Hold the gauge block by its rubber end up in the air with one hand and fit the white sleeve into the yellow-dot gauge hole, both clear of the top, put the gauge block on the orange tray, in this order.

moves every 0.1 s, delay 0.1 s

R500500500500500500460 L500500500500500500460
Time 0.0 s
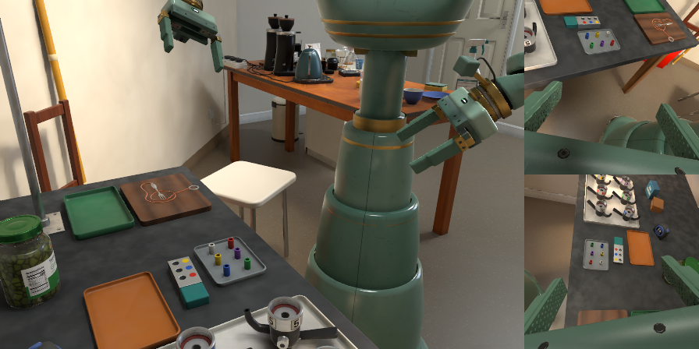C523 R465530473519565426426459446110e437433546 L559562422423562515509488599110e642505469

R501502497500501500460 L502502498500501501460
R502505492499503500460 L505504496500503504460
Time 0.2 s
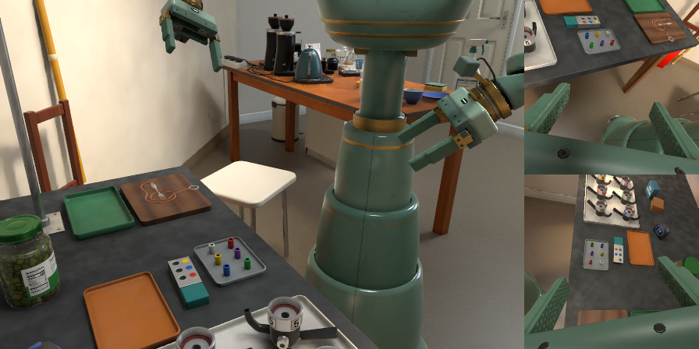C523 R465531472518565426426460446072e437433546 L559563421423562515510488599070e642505469

R503510484499506501481 L510508493499505507460
R505516476499508501500 L514512490499507509500
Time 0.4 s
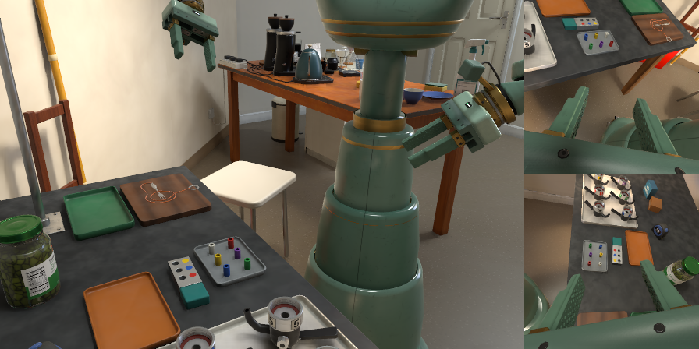C523 R465532470516564425425459448053e437435547 L561564421421559517512488599039e642505468

R507522470500505500500 L516514488499507510500
R508527465501501498500 L517515488500508511500
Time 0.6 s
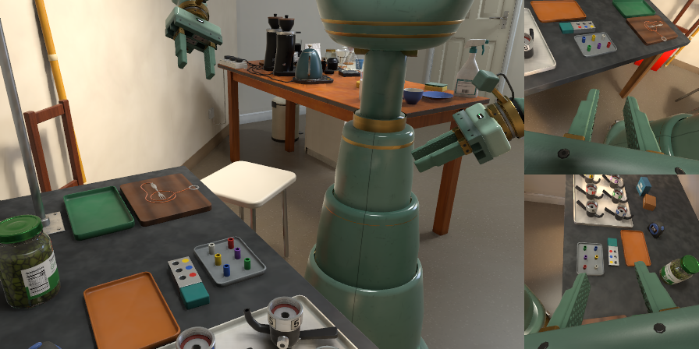C523 R467538463511564424422458453053e440449549 L565567418418552521520491598030e640505463

R508528463503494496500 L514513490500507509500
R508526466505487495500 L510508492500505507500
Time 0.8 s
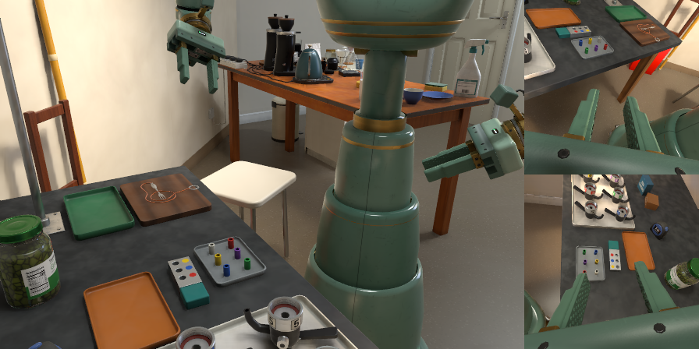C523 R469544455516565426422462450053e442458544 L568570416415546526526493596030e636504457

R507523469506483495500 L507505496500503504500
R505520475506481495500 L503502498500502502500
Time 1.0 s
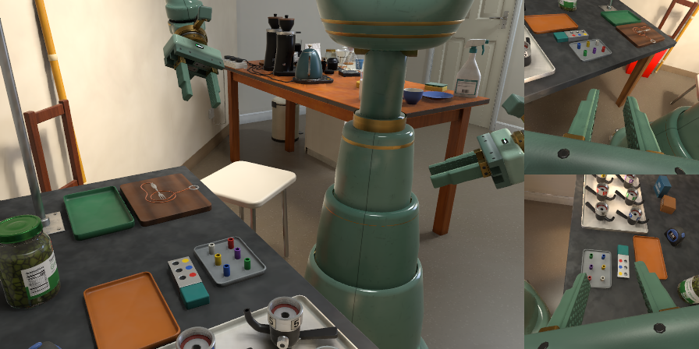C523 R471550448527567431428467439053e441461535 L569571415414542528528494596030e634503453

R502517480507481496500e498506458 L501501500
R501514486507482496500
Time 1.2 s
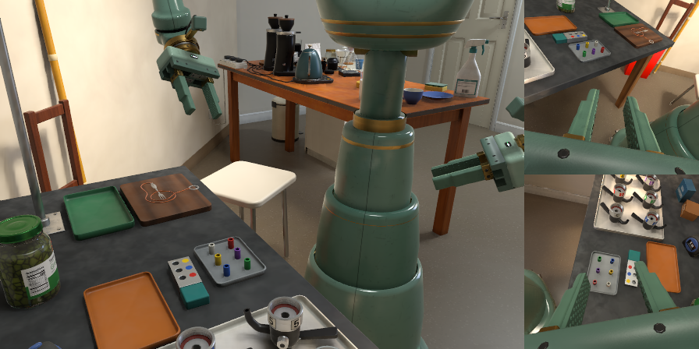C523 R471553444536568436434471431053e440462530 L570572415414542529529494595030e634503452

R501511491506485497500
R501507494504490499500
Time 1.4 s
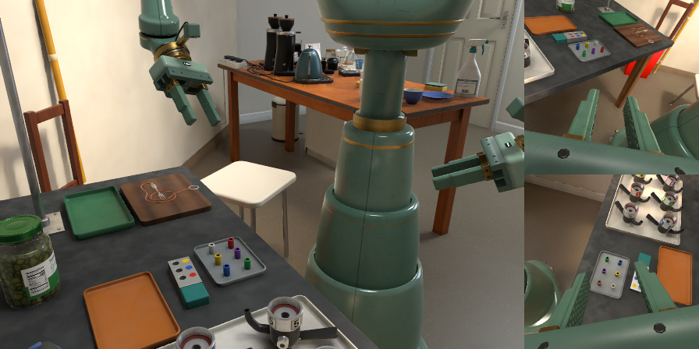C523 R472556441548570447444477420053e442465520 L570572415414542529529494595030e633502452

R501504496503494500500
hold
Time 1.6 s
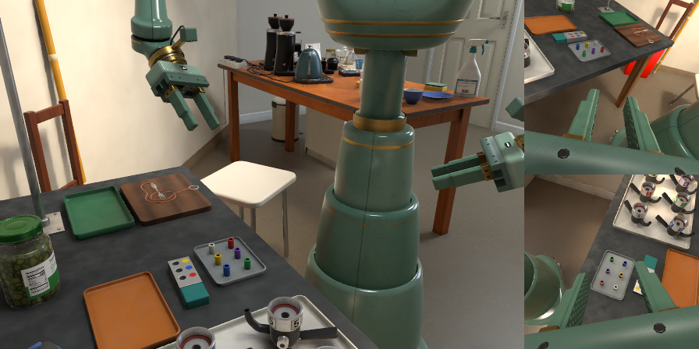C523 R472557440550571451448479417053e442465517 L570572415414542529529494595030e633502452

hold
Re501502503
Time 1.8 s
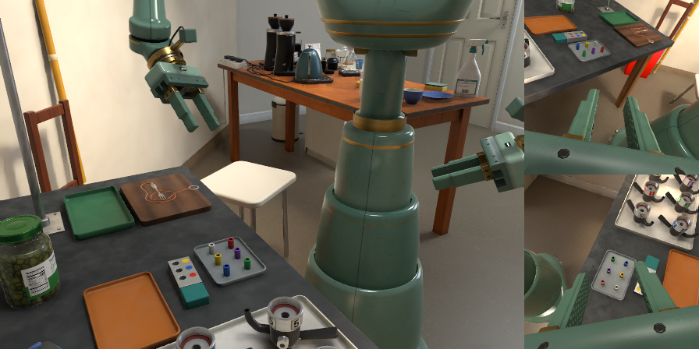C523 R472557440550571451449479417053e442465517 L570572415414542529529494595030e633502452

R499499500500500500500
hold
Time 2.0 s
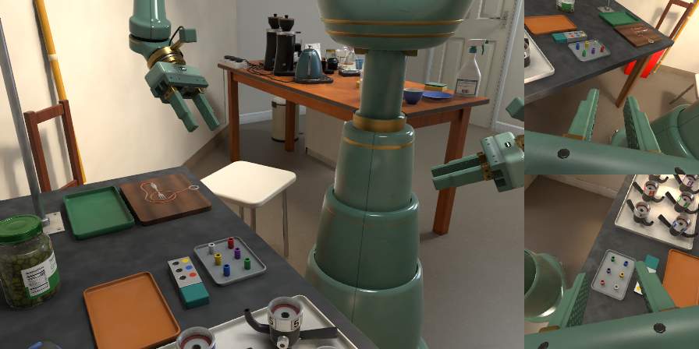C523 R472557440550571451449479417053e442466517 L570572415414542529529494595030e633502452

R500500500
hold
hold
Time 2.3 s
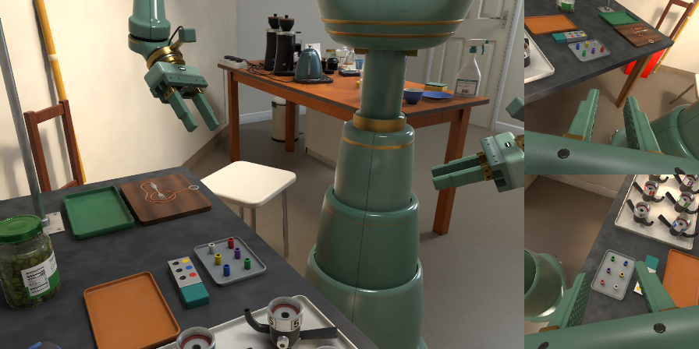C523 R472557440550571451449479417053e442466517 L570572415414542529529494595030e633502452

R501499501e499501501 Le504503503
Re498501502
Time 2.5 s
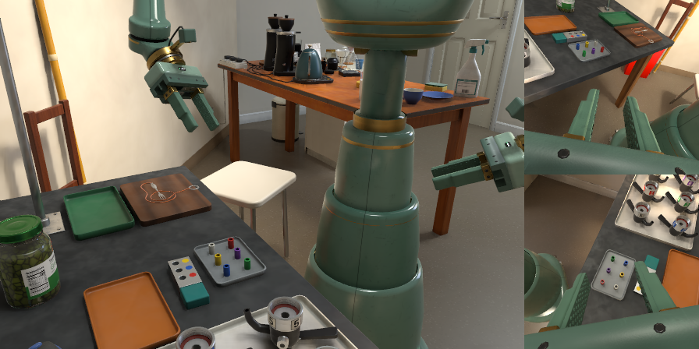C523 R472557440550571451449479417053e442466518 L570572415414542529529494595030e634503452

Le506507505
hold
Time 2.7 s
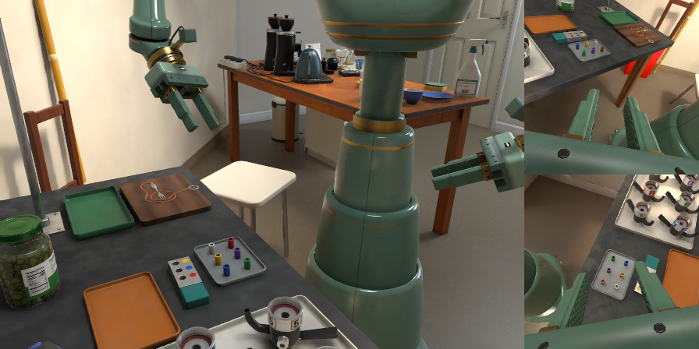C523 R472557440550571451449479417053e442466518 L570572415414542529529494595030e634503453

Re497501501 L501499501e506508506
Re496502501 Le508510506
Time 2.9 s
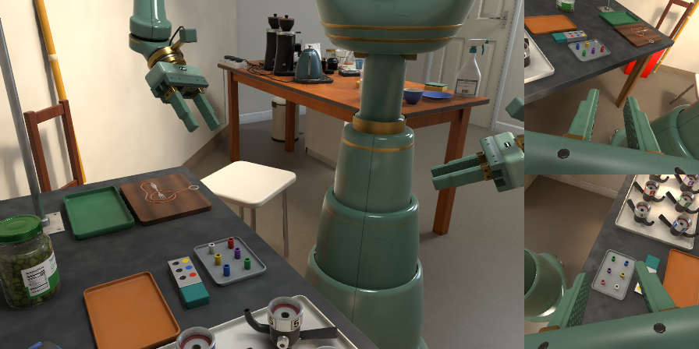C523 R472557440550571451449479417053e441466518 L570572415414542529529494595030e636505454

Re496503502 Le509512506
Re496503503 Le508511505
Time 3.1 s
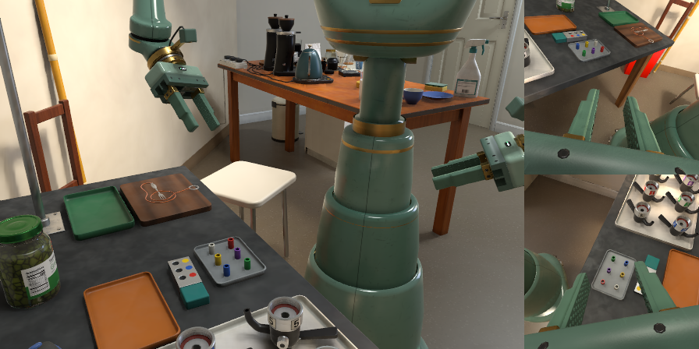C523 R472557440550571451449479417053e440467519 L570572415414542529529494595030e638508455

Re496503503 Le508512505
Re496503503 L500499500e509513505
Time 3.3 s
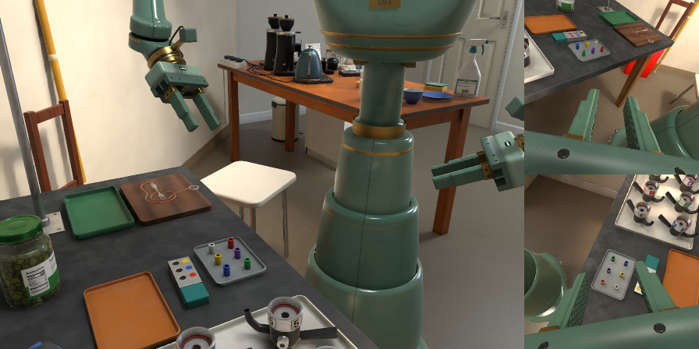C523 R472557440550571451449479417053e439468519 L570572415414542529529494596030e639511456

R500499500e495503503 Le509513505
Re495504504 Le509514504
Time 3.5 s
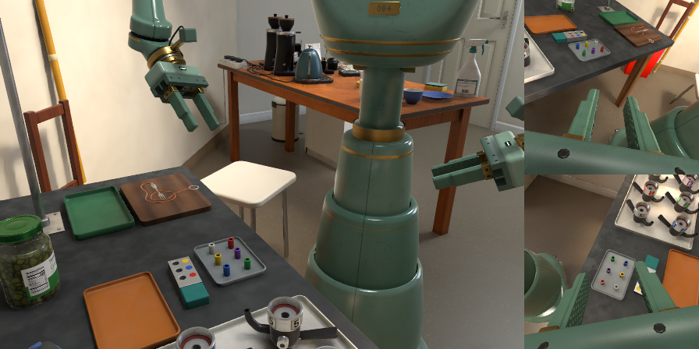C523 R472557440550571451449479417053e438468520 L570571415414542529529494596030e641513457

Re495505504 L500499501e510515504
Re495505504 Le510516504
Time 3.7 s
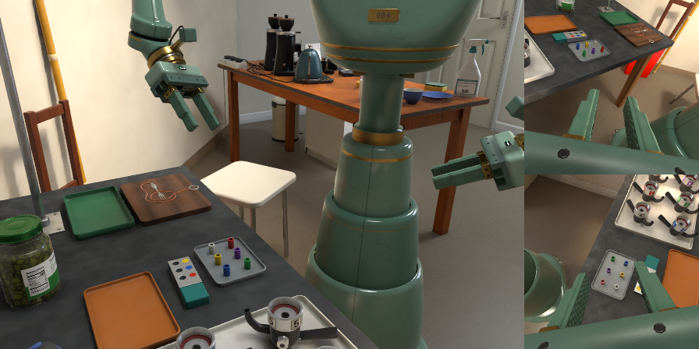C523 R472557440550571451449479417053e437469521 L570571415414543529529494596030e643517458

Re496506504 Le510516503
Re496506505 Le510516502
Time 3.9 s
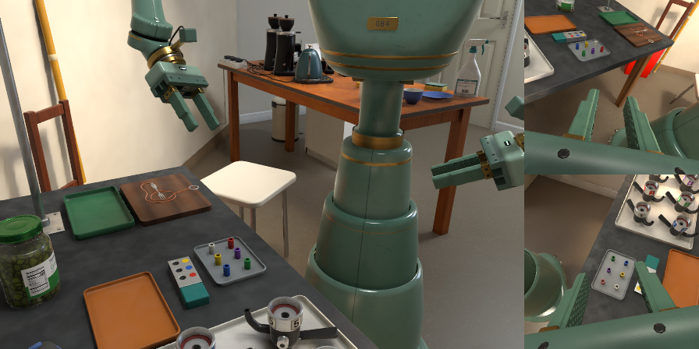C523 R472557440550571451449479417053e436471521 L570571415414543529529494596030e646520459

R501499501e496507505 Le511517501
Re496508506 L500499501e511518501
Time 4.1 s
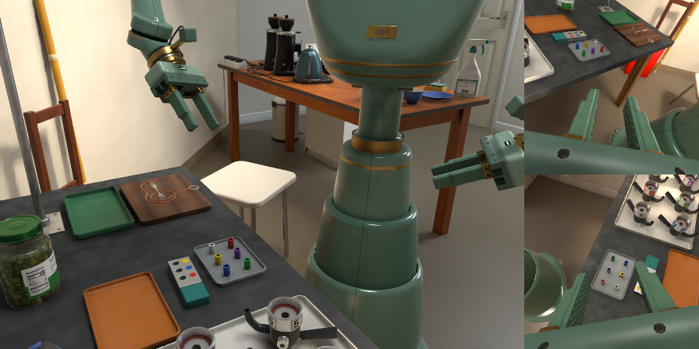C523 R472557440550571451449479417053e435472523 L570571415414543529529494596030e648524460

Re496509506 Le511518500
Re497509506 Le510518500
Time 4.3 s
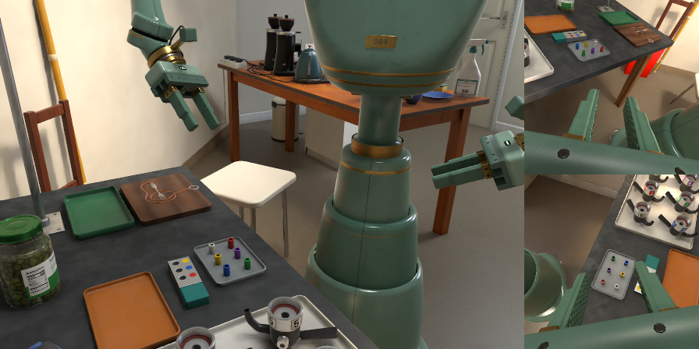C523 R472557440550571451449479417053e435474524 L570571415414543528529494596030e650527460

Re497510506 Le509518499
Re498510507 Le509517498
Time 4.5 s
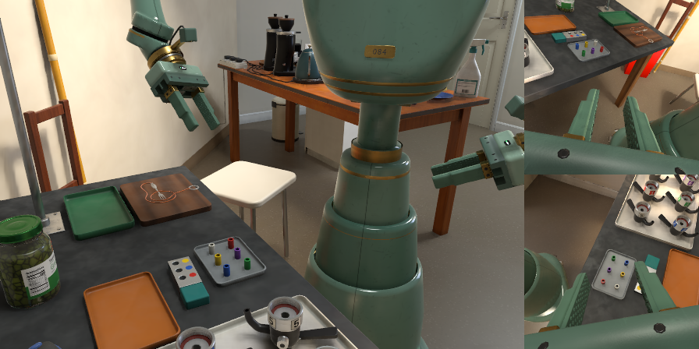C523 R472557440550571451449479417053e434475525 L570571415414543528529494596030e651529460

Re498511507 Le509517497
Re498511507 L500499501e509517497
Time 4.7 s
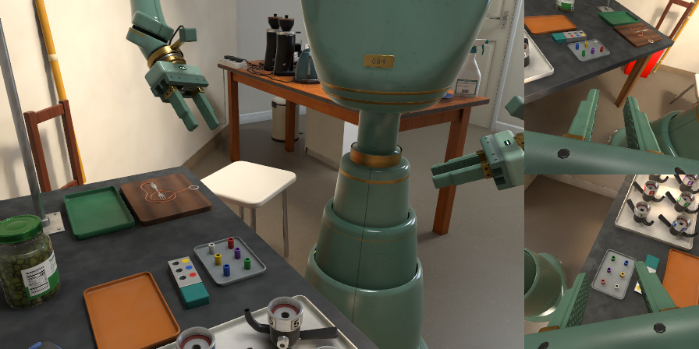C523 R472557440550571451449479417053e434478527 L570571415414543528529494596030e654535459

Re499512507 Le509517497
R500500501e499512507 L500500501e508517496
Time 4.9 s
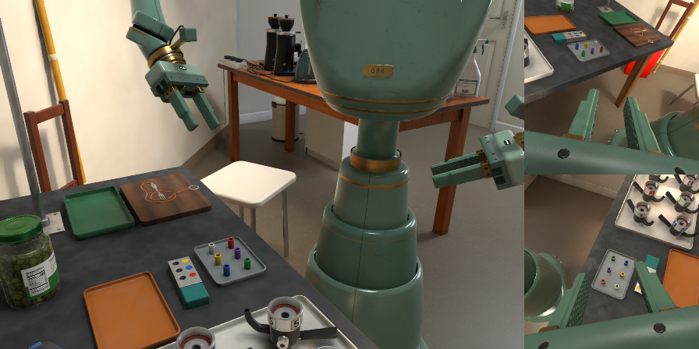C523 R472557440550571451449479417053e433481528 L570571415414543528529494596030e657539459

Re499513507 Le508516495
Re499513507 Le508516495
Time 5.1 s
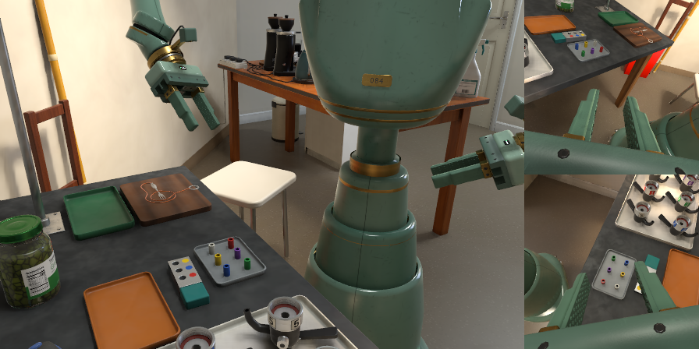C523 R472557440550571451449479417053e433483530 L570571415414543528529494596030e658542458

Re500514506 Le508516494
Re500514506 Le507516494
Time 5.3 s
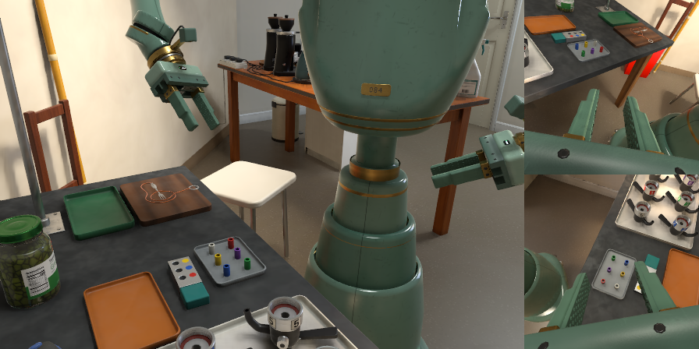C523 R472557440550571451449479417053e433486531 L570571415414543528528494596030e660545457

Re500514506 L500500501e507516494
R501499500e500514506 Le507516493
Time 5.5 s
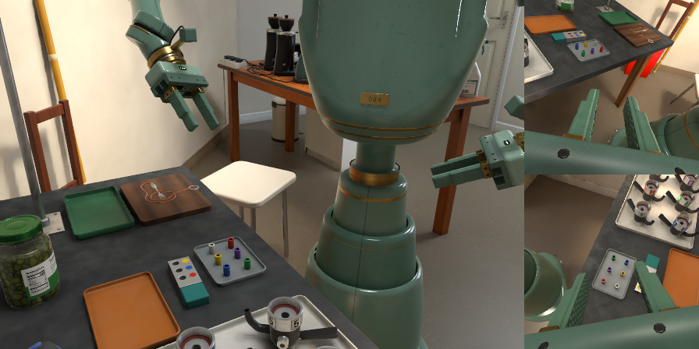C523 R472557440550571451449479417053e433489533 L570571415414543528528494596030e662549456

Re500516506 Le507516493
Re501516506 Le506515492
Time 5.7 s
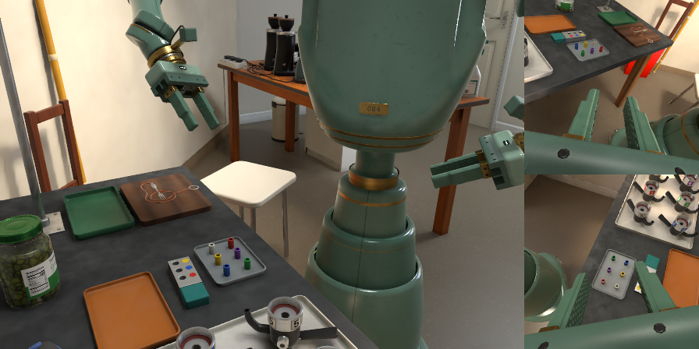C523 R472557440550571451449479417053e433492534 L570571415414542528528494596030e664552454

R500500501e501515505 Le506515492
Re501515504 L501500501e506515491
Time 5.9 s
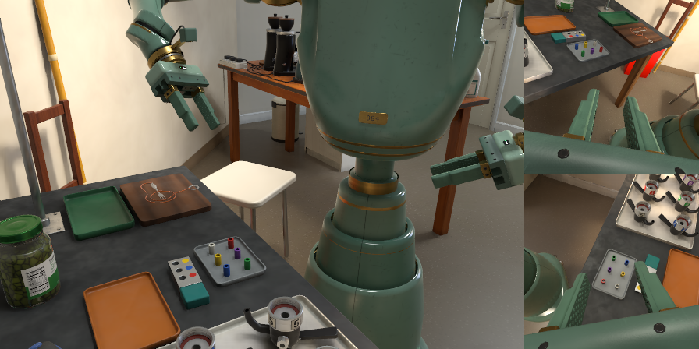C523 R472557440550571451449479417053e433496535 L570571415414542528528494596030e665555453

R500500500e501516504 Le506515491
Re501517504 Le505515490
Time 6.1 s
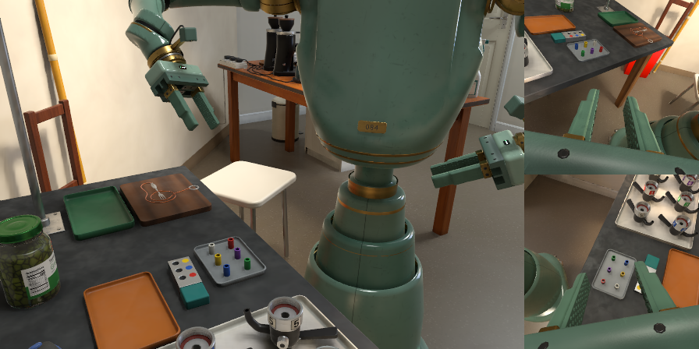C523 R472557440550571451449479417053e433499536 L570571415414543528528494596030e667559451

Re501517504 L500500500501501500500e505515489
Re501518503 Le505514489
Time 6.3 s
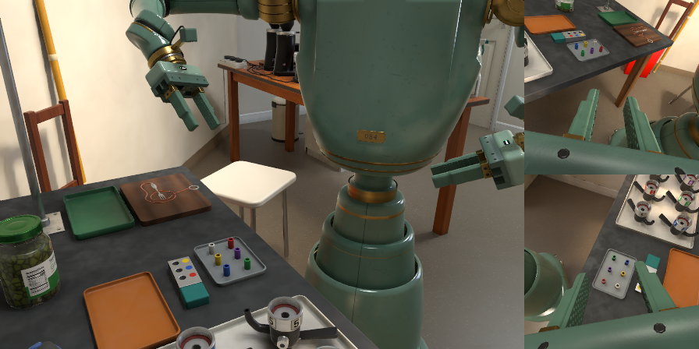C523 R472557440550571451449479417053e433503537 L570571415414542529529494596030e668562449

Re501517503 L500500501e505513490
Re501516502 Le505513491
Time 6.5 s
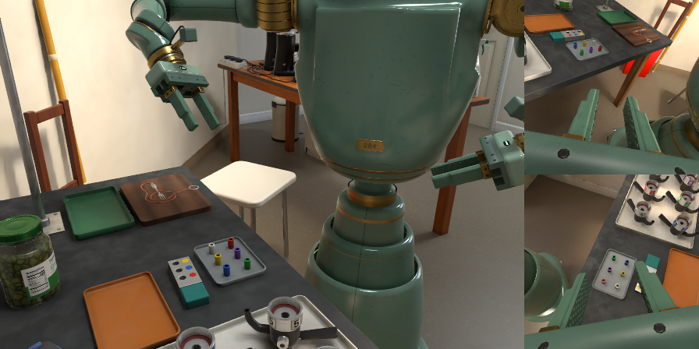C523 R472557440550571451449479417053e434505538 L570571415414542529529494595030e668563447

R500501501e501516502 Le505513490
Re501517501 L500500500e504513489
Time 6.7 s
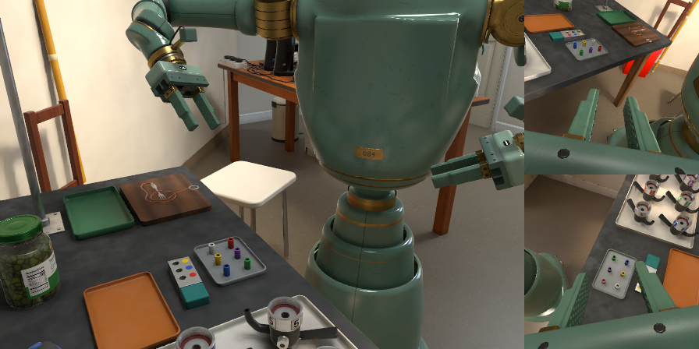C523 R472557440550571451449479417053e434510538 L570571415414542529529494596030e670567444

Re501518501 Le504513489
R501500500e501517500 Le504512489
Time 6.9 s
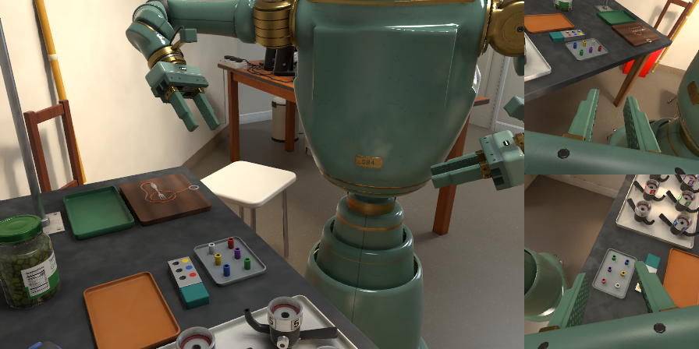C523 R472557440550571451448479417053e434513539 L570571415414542529529494596030e671570442

Re500517500 L500500501e504512489
Re500515500 Le503511490
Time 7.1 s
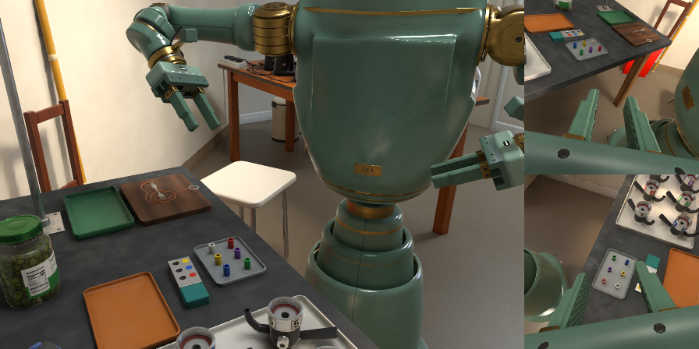C523 R472557440550571451449479417053e434515539 L570571415414542529529494596030e671571441

Re500513499 Le502509492
Re500511499 L500501500e502507493
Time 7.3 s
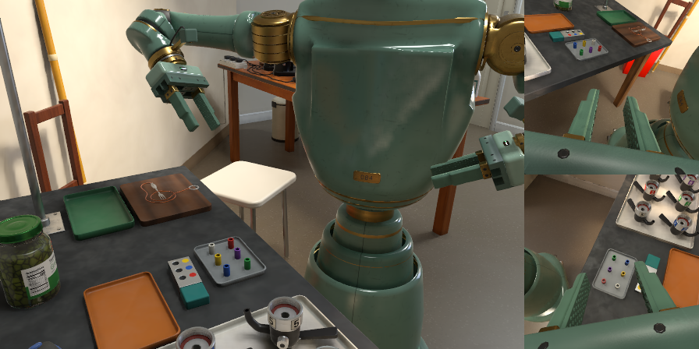C523 R472557440550571451449479417053e434520539 L570571415414542529529494596030e672574437

Re500509499 Le502506494
R500501501e500509499 Le502506494
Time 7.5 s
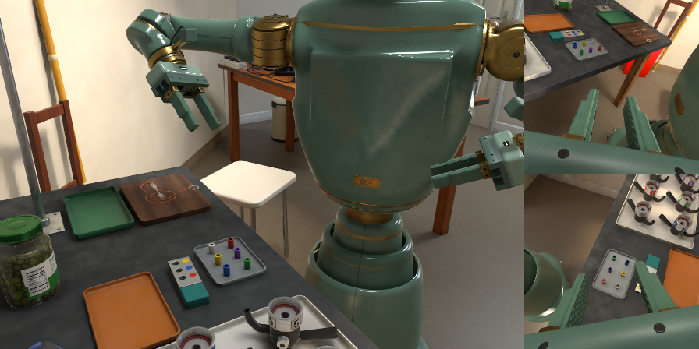C523 R472557440550571451449479417053e434521539 L570571415414542529529494596030e672575437

Re500508499 Le501505494
Re500507499 Le501505495
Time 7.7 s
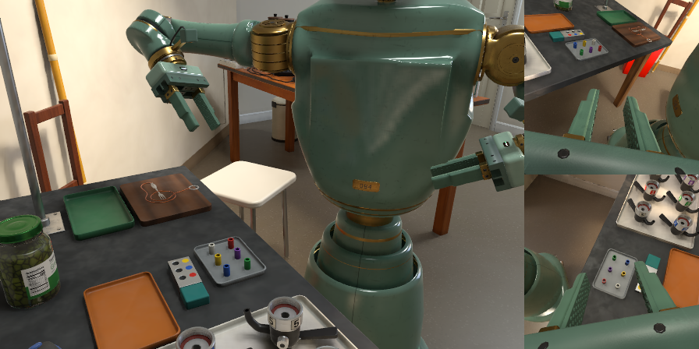C523 R472557440550571451449479417053e434524539 L570572415414542529529494595030e673576435

L501500501
Re499505498 Le501503497
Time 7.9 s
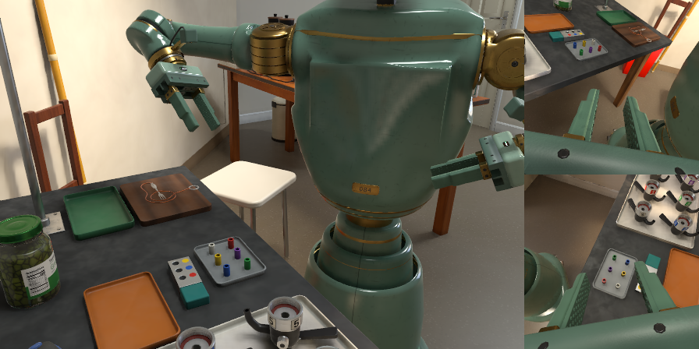C523 R472557440551571451449479417053e434524539 L570571415414542529529494595030e673577434

hold
R500501500 L499501500
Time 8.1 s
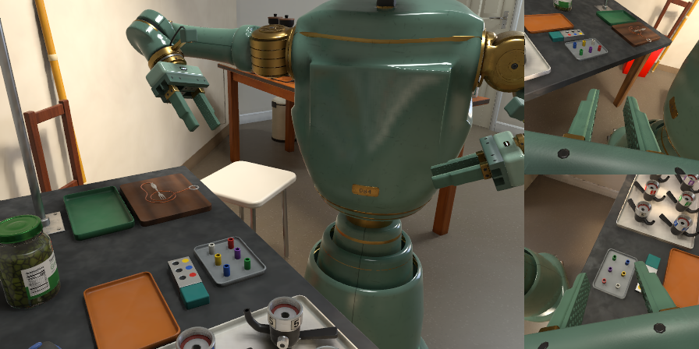C523 R472557440551571451449479417053e434525539 L570572415414542529529494595030e673577434

hold
hold
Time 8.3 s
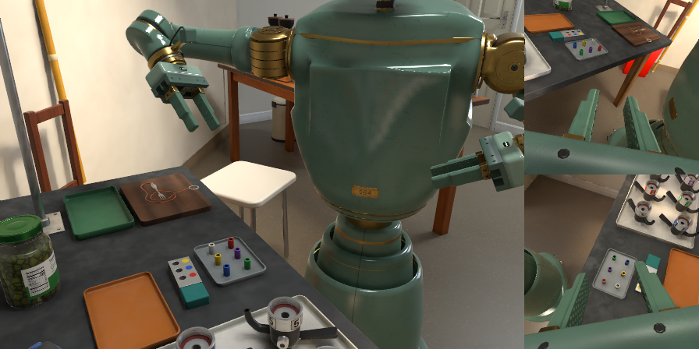C523 R472557440551571451449479417053e434526539 L570572415414542529529494595030e673577433

hold
R498504500501497501500 L494502499500502499500e498498488
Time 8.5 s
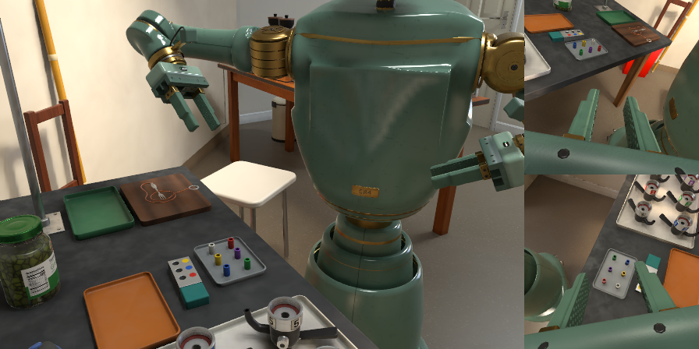C523 R472557440551571451449479417053e434526539 L570572415414542529529494595030e673578433

R496508500503494502500 L486504499499504499500e493497479
R493514500505490502500 L476508496499506499500e480505473
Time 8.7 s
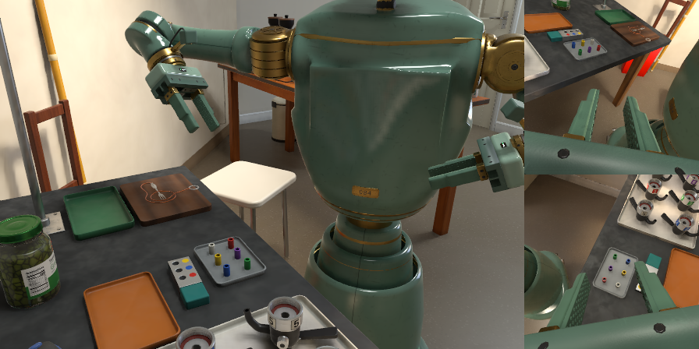C523 R471559440552573454452480414053e434527537 L567573415415543531532494595030e672577429

R491518501506487503500 L467511495499509499500e464514470
R488521501506484505500 L458514496498511499500e451519468
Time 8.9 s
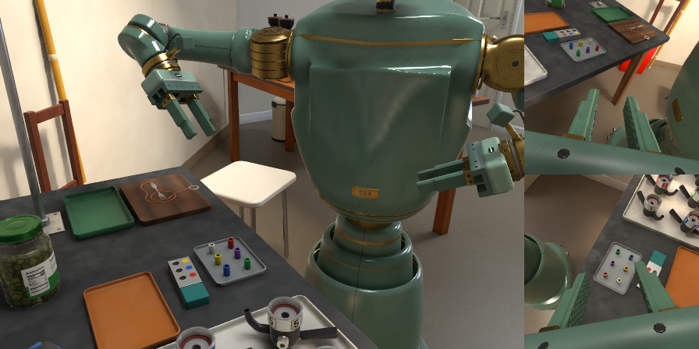C523 R470561440554574460459482411053e433527535 L562574414417543535536494593030e669578426

R487522501506482507500 L452515497497511499500e444518470
R486521501506480508500 L450516499497510498500e443516475
